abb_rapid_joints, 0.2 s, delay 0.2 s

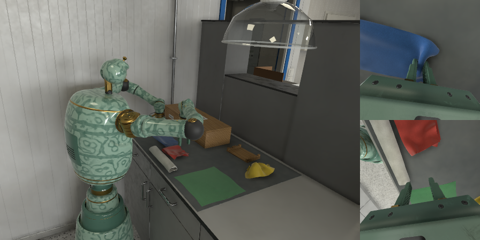R joints 120 71 -104 130 -116 112 -55, 365 -297 1040, -1 0 -100, 97 -23 -1, 45. L joints 110 24 -122 88 -97 74 -155, 524 135 915, 0 -2 -100, 22 98 -2, 15. Torso joints 317. Base. Camera -532 -1219 1644, 64 69 -34, 74 -67 5
T_ROB_R: MoveAbsJ [119.7,70.6,-103.6,129.7,-115.7,111.5,-54.7], vmax, fine, tool0;
T_ROB_R: g_MoveTo 44.9;
T_ROB_L: MoveAbsJ [110.3,23.9,-122.3,88.4,-96.6,73.9,-155.3], vmax, fine, tool0;
T_ROB_L: g_MoveTo 14.9;
Set_torso [317.0];
Set_base [0.0,0.0,0.0];

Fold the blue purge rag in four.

T_ROB_R: MoveAbsJ [119.7,70.6,-103.6,129.6,-115.7,111.5,-54.8], vmax, fine, tool0;
T_ROB_L: MoveAbsJ [109.9,23.5,-122.2,88.5,-96.9,73.5,-154.4], vmax, fine, tool0;
T_ROB_L: g_MoveTo 6.9;
Set_base [0.0,0.2,0.0];
